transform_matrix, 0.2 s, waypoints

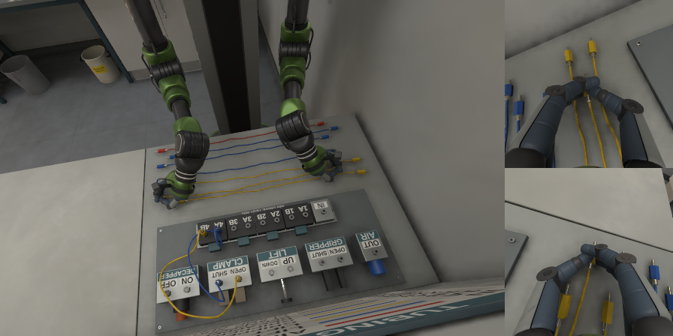R 484 -295 19, -3 -75 -67, -92 -24 31, 0, tips 0 -2 141, 12 -3 142, -12 15 147. L 487 277 19, 1 74 -67, 91 -29 -30, 0, tips 0 4 141, 12 6 141, -12 -13 146. Base. Camera 813 -20 707, -48 4 -87, 17 98 -5
right matrix: 0.387 -0.922 -0.031 0.484 -0.623 -0.236 -0.746 -0.295 0.680 0.308 -0.665 0.019; gripper: 0.000; thumb: 0.000 -0.002 0.141; index: 0.012 -0.003 0.142; middle: -0.012 0.015 0.147
left matrix: 0.418 0.908 0.010 0.487 0.606 -0.287 0.742 0.277 0.677 -0.305 -0.670 0.019; gripper: 0.000; thumb: 0.000 0.004 0.141; index: 0.012 0.006 0.141; middle: -0.012 -0.013 0.146
base: 0.000 0.000 0.000

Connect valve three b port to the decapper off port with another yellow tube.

right matrix: 0.385 -0.922 -0.022 0.484 -0.621 -0.242 -0.746 -0.293 0.682 0.301 -0.666 0.043; thumb: 0.000 0.024 0.122; index: 0.012 -0.019 0.131; middle: -0.012 -0.018 0.129
left matrix: 0.417 0.909 0.011 0.486 0.606 -0.287 0.742 0.273 0.677 -0.303 -0.671 0.037; thumb: 0.000 -0.019 0.126; index: 0.012 0.020 0.131; middle: -0.012 0.014 0.132
base: 0.000 -0.001 0.000
